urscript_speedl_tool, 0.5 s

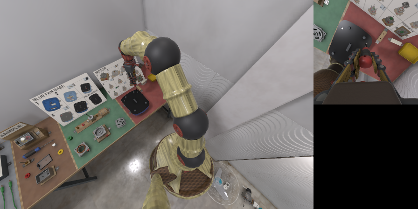R -183 652 604, 0 100 0, 24 0 97, 30. Camera 1704, 0 87 50, 100 0 0

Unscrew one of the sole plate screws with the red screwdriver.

speedl(in_tool([0.009, -0.003, 0.000, 0.01, 0.00, 2.25]), a=5)
rq_move(253)
